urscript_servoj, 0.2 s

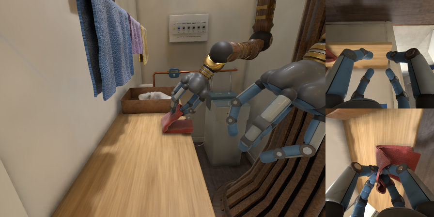R joints -52 -15 6 106 -26 -67 -84, 497 -8 939, 59 -1 -80, -57 70 -43, 9, tips 0 -16 176, 15 2 176, 3 13 175, -14 -3 175. L joints -56 -59 24 132 -3 -52 4, 358 330 1003, 53 0 -85, -60 70 -37, 55, tips 0 38 179, 38 0 179, 0 -38 179, -38 0 179. Torso joints 667. Base. Camera 534 632 1202, 3 -93 -36, -100 -2 -3
servoj([-0.9033, -0.2558, 0.1123, 1.8429, -0.4582, -1.1634, -1.4633]) # right
rq_move(243) # right
set_thumb([0.000, -0.016, 0.176]) # right
set_index([0.015, 0.002, 0.176]) # right
set_middle([0.003, 0.013, 0.175]) # right
set_ring([-0.014, -0.003, 0.175]) # right
servoj([-0.9719, -1.0359, 0.4215, 2.2961, -0.0514, -0.9041, 0.0623]) # left
rq_move(183) # left
set_thumb([0.000, 0.038, 0.179]) # left
set_index([0.038, 0.000, 0.179]) # left
set_middle([0.000, -0.038, 0.179]) # left
set_ring([-0.038, 0.000, 0.179]) # left
set_torso([0.667])
set_base([0.000, 0.000, 0.0000])

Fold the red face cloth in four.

servoj([-0.9195, -0.3057, 0.0598, 1.8270, -0.5910, -1.0905, -1.3266]) # right
rq_move(255) # right
set_thumb([0.000, -0.010, 0.172]) # right
set_index([0.004, 0.000, 0.169]) # right
set_middle([0.000, 0.002, 0.169]) # right
set_ring([-0.004, 0.000, 0.169]) # right
rq_move(182) # left
set_thumb([0.000, 0.037, 0.179]) # left
set_base([0.000, 0.000, 0.0002])
